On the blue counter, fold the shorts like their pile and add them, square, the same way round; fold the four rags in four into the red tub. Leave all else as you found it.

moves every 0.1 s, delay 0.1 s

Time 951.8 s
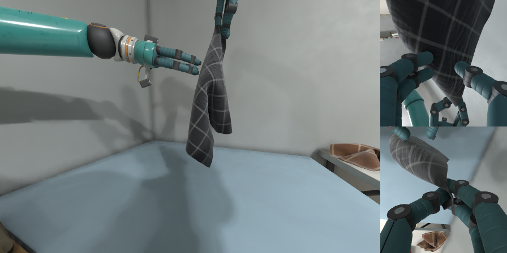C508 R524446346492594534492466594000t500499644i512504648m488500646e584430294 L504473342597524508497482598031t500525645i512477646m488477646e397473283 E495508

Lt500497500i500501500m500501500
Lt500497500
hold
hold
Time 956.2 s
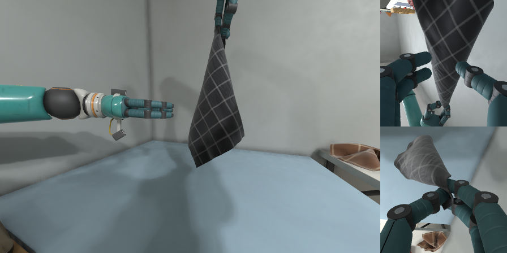C508 R524446346492594534492466594000t500499644i512504648m488500646e584430294 L486501337598508517483499599030t500524645i512477646m488477646e385497267 E495508

hold
hold
hold
hold
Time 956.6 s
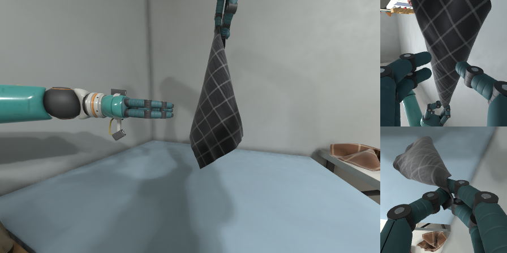C508 R524446346492594534492466594000t500499644i512504648m488500646e584430294 L486501337598508517483499599030t500524645i512477646m488477646e385497267 E495508

hold
hold
hold
hold
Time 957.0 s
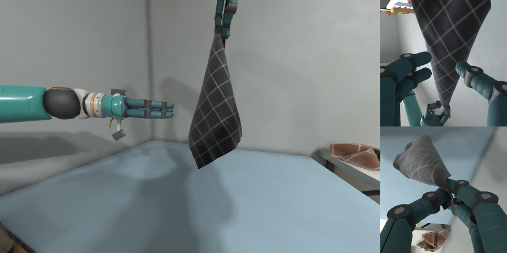C508 R524446346492594534492466594000t500499644i512504648m488500646e584430294 L486501337598508517483499599030t500524645i512477646m488477646e385497267 E495508

hold
hold
hold
hold
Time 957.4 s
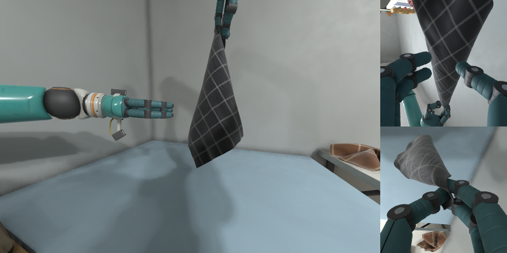C508 R524446346492594534492466594000t500499644i512504648m488500646e584430294 L486501337598508517483499599030t500524645i512477646m488477646e385497267 E495508

hold
hold
hold
hold
